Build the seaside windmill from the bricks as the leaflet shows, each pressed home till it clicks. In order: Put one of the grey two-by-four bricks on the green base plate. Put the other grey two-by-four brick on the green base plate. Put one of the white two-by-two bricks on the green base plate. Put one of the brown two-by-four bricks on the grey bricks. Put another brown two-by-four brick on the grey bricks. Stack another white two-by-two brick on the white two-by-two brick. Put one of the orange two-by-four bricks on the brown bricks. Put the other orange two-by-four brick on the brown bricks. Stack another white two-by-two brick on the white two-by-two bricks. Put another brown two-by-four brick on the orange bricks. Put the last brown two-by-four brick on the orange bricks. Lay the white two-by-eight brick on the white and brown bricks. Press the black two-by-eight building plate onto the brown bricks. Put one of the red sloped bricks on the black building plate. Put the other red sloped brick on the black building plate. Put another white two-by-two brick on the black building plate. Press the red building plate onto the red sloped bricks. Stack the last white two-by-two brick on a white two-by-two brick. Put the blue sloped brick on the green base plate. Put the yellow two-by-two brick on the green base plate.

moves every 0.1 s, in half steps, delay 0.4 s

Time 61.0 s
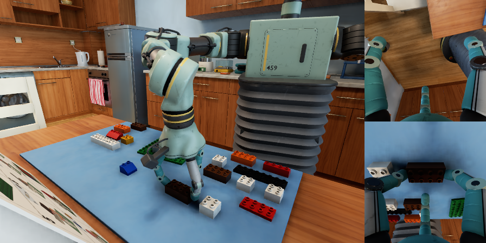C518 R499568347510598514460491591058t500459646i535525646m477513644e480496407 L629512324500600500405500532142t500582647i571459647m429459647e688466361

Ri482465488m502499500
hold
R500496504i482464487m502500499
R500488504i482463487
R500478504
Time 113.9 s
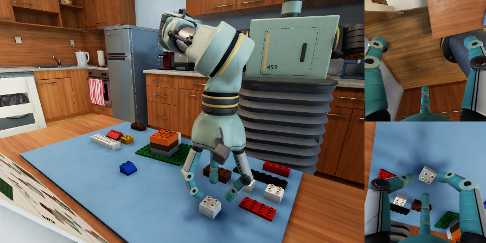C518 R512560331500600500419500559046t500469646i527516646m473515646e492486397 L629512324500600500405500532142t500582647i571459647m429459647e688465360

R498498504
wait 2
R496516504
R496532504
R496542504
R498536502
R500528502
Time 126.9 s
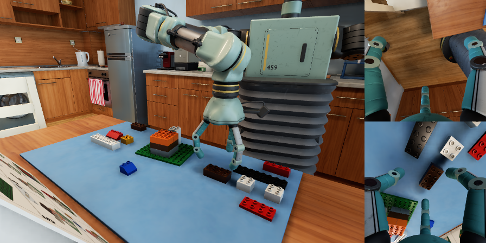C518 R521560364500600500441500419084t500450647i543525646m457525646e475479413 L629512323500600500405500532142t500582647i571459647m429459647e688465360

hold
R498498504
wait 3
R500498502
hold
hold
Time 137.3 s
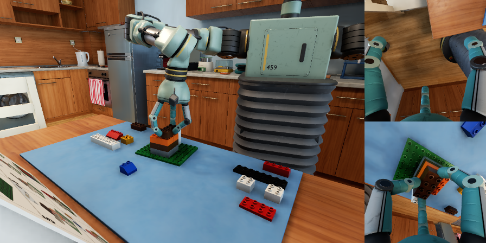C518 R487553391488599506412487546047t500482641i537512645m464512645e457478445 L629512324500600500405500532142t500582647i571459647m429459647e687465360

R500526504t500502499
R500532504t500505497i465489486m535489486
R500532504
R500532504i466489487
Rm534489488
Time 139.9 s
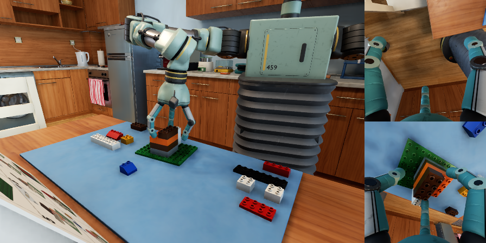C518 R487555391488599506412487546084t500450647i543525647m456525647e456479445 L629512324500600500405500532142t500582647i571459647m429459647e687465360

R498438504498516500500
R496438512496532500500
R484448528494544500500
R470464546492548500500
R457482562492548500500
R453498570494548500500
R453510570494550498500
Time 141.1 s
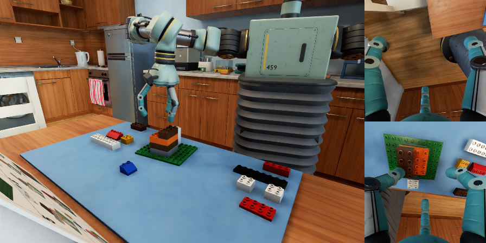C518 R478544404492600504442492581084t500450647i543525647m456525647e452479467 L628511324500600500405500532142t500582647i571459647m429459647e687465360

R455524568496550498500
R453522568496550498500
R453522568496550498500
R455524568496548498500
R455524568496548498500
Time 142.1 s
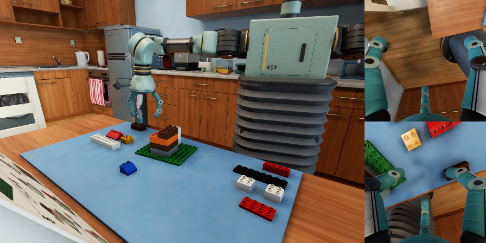C518 R458555431497600502509499600084t500450647i543525647m456525647e456491502 L628512324500600500405500532142t500582647i571459647m429459647e687466360

R476512538498548498500e516520530
R482508530498546498500
R490504518498534498500
hold
hold
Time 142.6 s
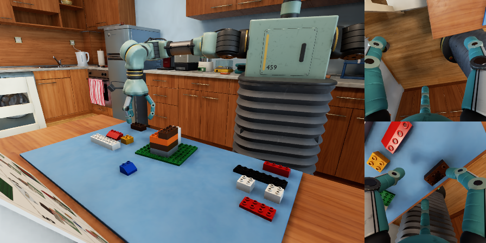C518 R449559443499600500543500590084t500450647i543525647m456525647e461495513 L628512324500600500405500532142t500582647i571459647m429459647e687465360

hold
hold
hold
hold
hold
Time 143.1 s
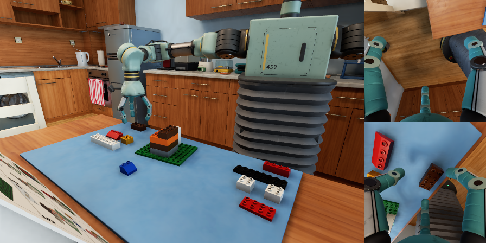C518 R447560446500600500559500581084t500450647i543525647m456525647e462496515 L628512324500600500405500532142t500582647i571459647m429459647e687465360

hold
R504514500
R506530500
R506540502
R504536502
R502526502
R500520500
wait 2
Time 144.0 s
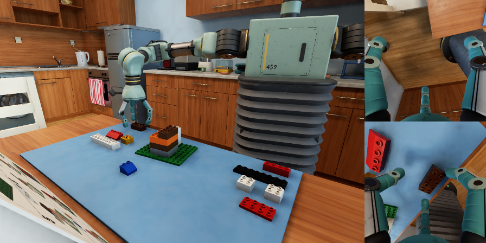C518 R448566446500600500559500581084t500450647i543525647m456525647e461497514 L628512324500600500405500532142t500582647i571459647m429459647e687465360

R502498502
hold
hold
Rt500508500i493496500m507496500
Rt500512500i490494500m510494500
Rt500512500i490494500m511494500
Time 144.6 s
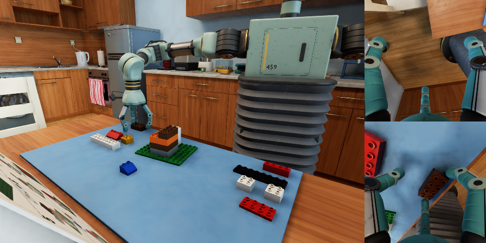C518 R447569445500600500559500581084t500450647i543525647m456525647e461496513 L628512324500600500405500532142t500582647i571459647m429459647e687465360

Rt500512500
Rt500512500i501501500m500502500
Rt500502500i495499499m505499499
Rt500506497i484493496m516493496
Rt500514493i471485490m529485490
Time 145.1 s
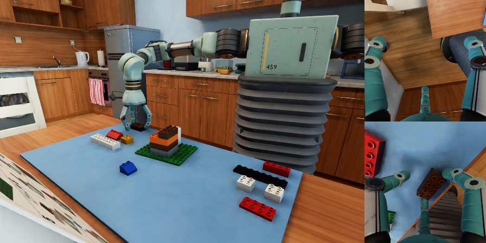C518 R447569446500600500559500581066t500463647i538520647m462520647e461496514 L628512324500600500405500532142t500582647i571459647m429459647e687465360

Rt500523490i463481484m537481484
Rt500517492
Rt500508496
Rt500506497
hold
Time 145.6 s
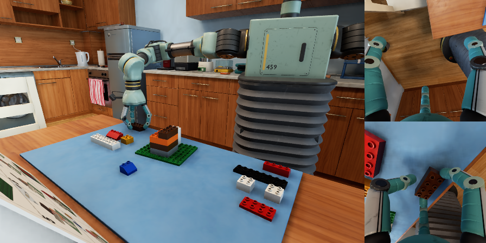C518 R447569446500600500559500581052t500477642i537514646m463514646e461497514 L628512324500600500405500532142t500582647i571459647m429459647e687465360

hold
R502488500
R502476500
R502462500
R504456500500502500500m536490485
R510456488500516500500i464490485
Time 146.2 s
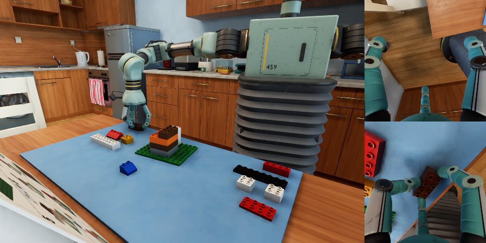C518 R447569446500600500559500581047t500482640i537511645m464511646e461496514 L628512324500600500405500532142t500582647i571459647m429459647e687465360

R520462472500532498500t500506498
R528466452500544496500
R537470440498548496500
R541472434498548494500t500506497
R543474432498548496500
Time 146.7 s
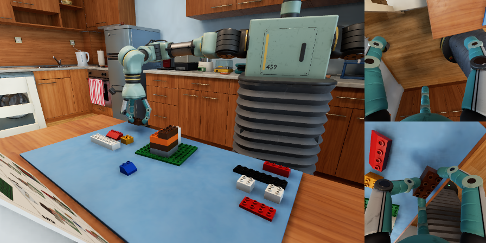C518 R449561444500600500565500576047t500482640i537511645m464511646e461496513 L628511324500600500405500532142t500582647i571459647m429459647e687465360

R543474430498548494500
R543476430500548494500
R545476430500550494500
R545476430500550494500m536491485
R543476430500550494500
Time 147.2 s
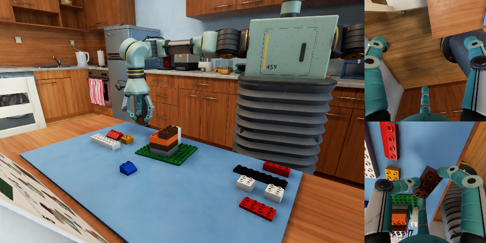C518 R456556430503600498587498550047t500482641i537511645m464511646e456492502 L628512324500600500405500532142t500582647i571459647m429459647e687465360

R543476432500548494500i463491485e489470426
R543476432500548494500e491466424
R543476432500548494500
R541476432500548494500
R539478436502550494500
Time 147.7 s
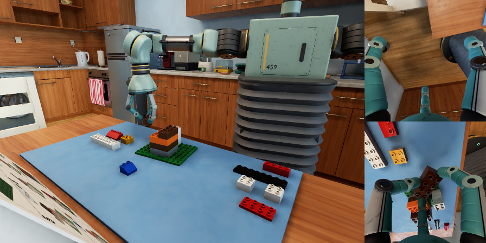C518 R465552417507600497598494520047t500482641i537511645m464511646e453487490 L628512324500600500405500532142t500582647i571459647m429459647e687465360

R537480444502550494500
R532482452502548492500m537491485
R526486462502548492500
R518488470502546492500
R512492482502534496500
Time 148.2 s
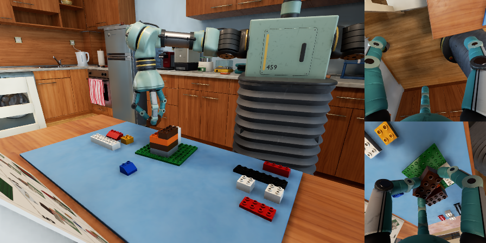C518 R474548402509599495598490482047t500482641i537511645m464511646e452481473 L628512324500600500405500532142t500582647i571459647m429459647e687465360

R506494492
hold
hold
hold
hold
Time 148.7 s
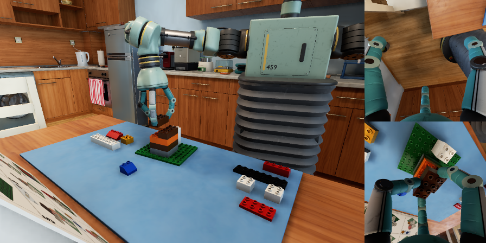C518 R478546396512599494588486455047t500482641i537511645m464511646e452480467 L628512324500600500405500532142t500582647i571459647m429459647e687465360

Rm537492485
R500498502
Ri463492485
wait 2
R502508502
R502520502500502502500
R502528502
R504526502
R504520500500500502500
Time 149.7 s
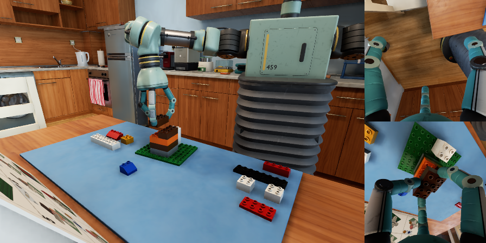C518 R478546396512599494588486455047t500482641i537511645m464511646e452480467 L628512324500600500405500532142t500582647i571459647m429459647e687465360

R504516500
hold
R502504502
R502500502
R502500502
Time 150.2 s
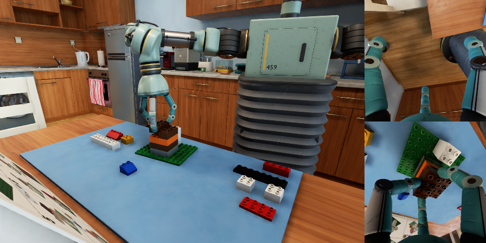C518 R478552396511599494588488454047t500482641i537511645m464511646e452482466 L628512324500600500405500532142t500582647i571459647m429459647e687465360

R500502502i462492485
hold
hold
hold
R502502502m538493485
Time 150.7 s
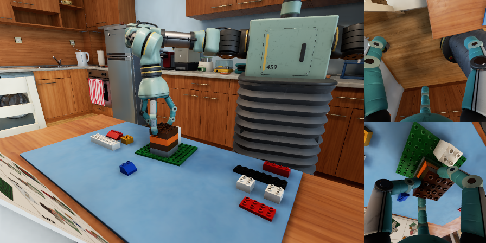C518 R478553396510599494588488454047t500482641i537511645m464511646e452482466 L628512324500600500405500532142t500582647i571459647m429459647e687465360

R502506502
R502512502
R500516502
R500522502t500505498
R500526502i462492485
R500532502t500505498i464489486m535489486
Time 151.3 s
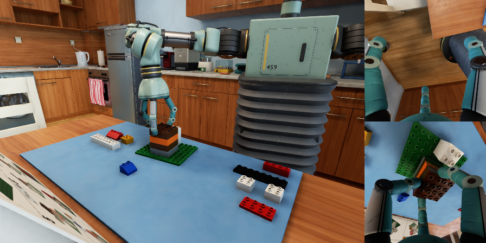C518 R478553396510599493588488454047t500483640i537512645m464512646e452482466 L629512324500600500405500532142t500582647i571459647m429459647e687465360

R500532502
R500532502
Ri465490487
hold
hold
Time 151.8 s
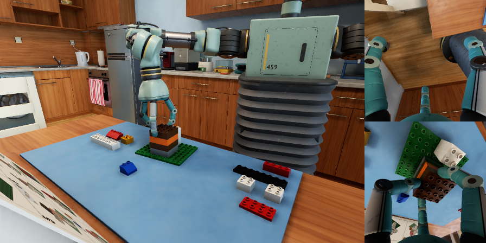C518 R478554395511599493588487454046t500482640i537511645m464511645e452483466 L629512324500600500405500532142t500582647i571459647m429459647e687465360

R500510504m534491487
R500494504t500505498i474490492m526492492
R500492504t500502499i490497498m509497498
Rt500500499i500501500m500501500
Rt500499500i501502500m499501500
Rt500497500i502502500m498501500
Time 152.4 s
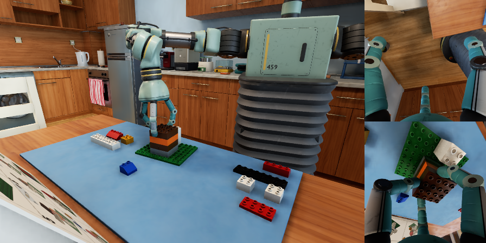C518 R478555395511599493588487454047t500481640i537510644m465510644e452483466 L629512324500600500405500532142t500582647i571459647m429459647e687466360

Rt500496500i503502500m498502500
Rt500479504i509510501m491510501
Rt500476505i507513501m487513501
Rt500478504i503511501m493513501
Rt500488502i498506501m500506501
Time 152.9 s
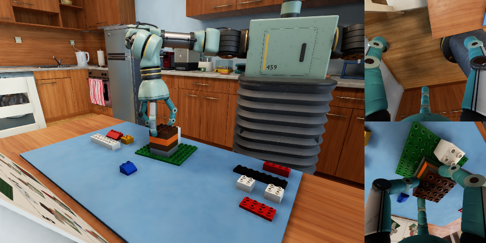C518 R478554396510599494588488454054t500478641i541511645m461512645e452483466 L628511324500600500405500532142t500582647i571459647m429459647e687465360

Rt500494501m504502501
hold
Ri499501500m502500500
Rt500499500
hold
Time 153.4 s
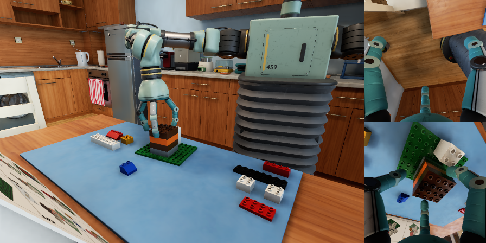C518 R478554396510599494588488454085t500453646i545524646m454525646e452483466 L628512324500600500405500532142t500582647i571459647m429459647e687465360

hold
R502476502
R500456502
R490444506502494500500e502474502
R478452514506490498500t500496500i503502500m497502500
R460472522510486498500t500487500i511506500m489506500
R444492529510486498500t500479500i518510500m482510500
R434506535510484498500t500474500i522513500m478513500
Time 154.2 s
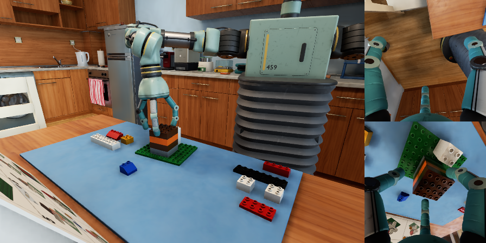C518 R478550396510599494588488454084t500450646i544525647m456525647e452481467 L628512324500600500405500532142t500582647i571459647m429459647e687465360

R430514537508484498500t500475498i523514497m477514497
R430516537510484498500t500483497
R432520537510486498500t500491497
R432520537510486498500
R432522537508484498500t500498499i501500499
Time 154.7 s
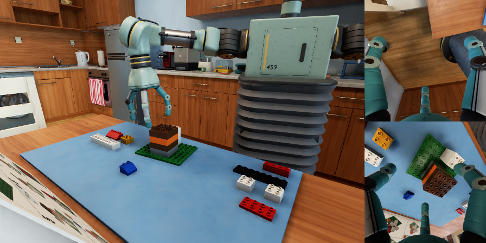C518 R468547401512599501592489462131t500426647i563536647m437536647e452480470 L628512324500600500405500532142t500582647i571459647m429459647e687465360

R432522537508484498500
R432522535508484496500
R434520535510486496500
R438518533510486496500t500501500
R446514527510486498500
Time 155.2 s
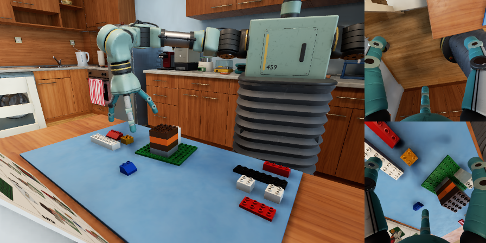C518 R454551407514599508595489471142t500413643i575544644m425544644e452481472 L628512324500600500405500532142t500582647i571459647m429459647e687465360

R454514524508484498500
R464510520508484496500
R472508516508486496500
R484502510506490496500
hold
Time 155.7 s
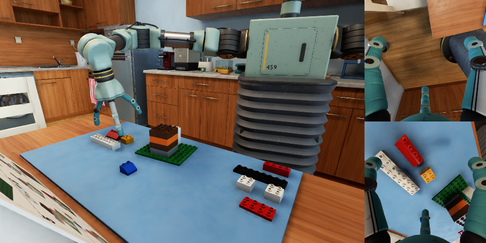C518 R439556415515597517598488482142t500413643i575543644m425544644e452482470 L628512324500600500405500532142t500582647i571459647m429459647e687465360

hold
hold
hold
R502516502
R502532502
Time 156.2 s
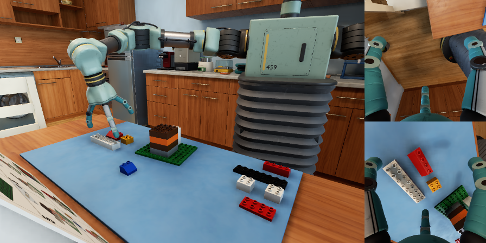C518 R434558417517596522598486489142t500413643i575543644m425544644e452482467 L628512324500600500405500532142t500582647i571459647m429459647e687465360

R502542502
R502536500
R502528500
R504520502
R502510502
hold
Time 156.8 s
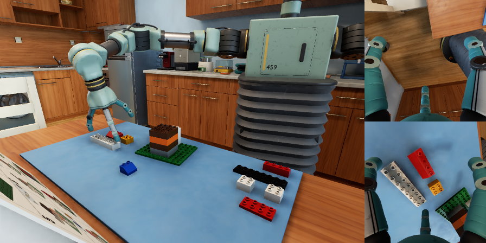C518 R434563417516596523598486489142t500413643i575543644m425544644e452485466 L628512324500600500405500532142t500582647i571459647m429459647e687465360

hold
hold
hold
hold
R504496500
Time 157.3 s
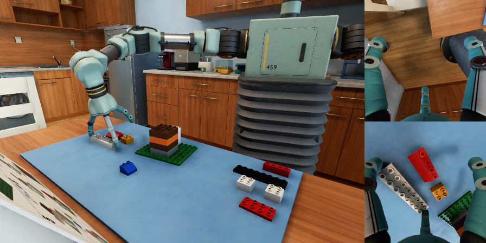C518 R434567417516596523598486489142t500413643i575543644m425544644e452486465 L628512324500600500405500532142t500582647i571459647m429459647e687465360

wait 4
Rt500508503i494497503m509495502
Rt500512503i491495503m512493502
Rm510494502
Rt500499500i491495501m501499501
Rt500494499i489493500
Ri490494500
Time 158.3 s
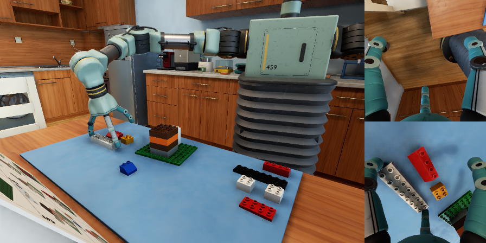C518 R435567417516596523598486489142t500417645i573542645m429541645e452486465 L628512324500600500405500532142t500582647i571459647m429459647e687465360

Ri490494500
Ri489494500
Ri489494500
Ri490494500
Ri490494500
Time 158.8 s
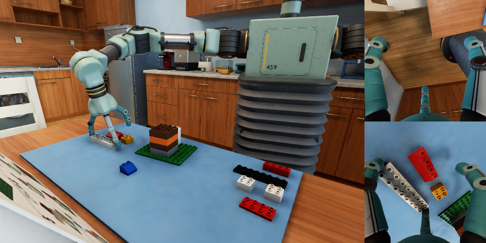C518 R435567417516596523598486489139t500414644i558533647m431540646e452486465 L628512324500600500405500532142t500582647i571459647m429459647e687465360

Rt500514504i494496500m509494503
Rt500522505i487492498m520488504
Rt500527505i481489496m528483503
Rt500523504m527480503
Ri490495498m522475504
